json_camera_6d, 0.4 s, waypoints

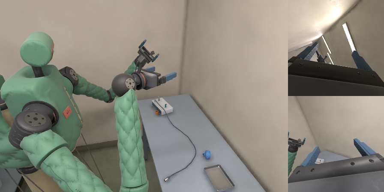R 80 -103 772, 73 -31 61, 68 29 -67, 110. L 46 -308 1169, 35 -23 -91, -69 -72 -8, 110. Base. Camera 1827, -4 -85 -52
{"right": {"position": [0.080, -0.103, 0.772], "rotation": [-0.033, -0.903, -0.428, 0.684, 0.292, -0.669], "gripper": 0.110}, "left": {"position": [0.046, -0.308, 1.169], "rotation": [0.640, -0.652, 0.407, -0.686, -0.723, -0.080], "gripper": 0.110}, "base": [0.000, 0.000, 0.000]}

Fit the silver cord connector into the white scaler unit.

{"right": {"position": [0.080, -0.103, 0.771], "rotation": [-0.035, -0.903, -0.428, 0.684, 0.291, -0.669], "gripper": 0.110}, "left": {"position": [0.132, -0.239, 1.138], "rotation": [0.788, -0.215, 0.577, -0.388, -0.901, 0.195], "gripper": 0.110}, "base": [0.000, 0.000, 0.000]}
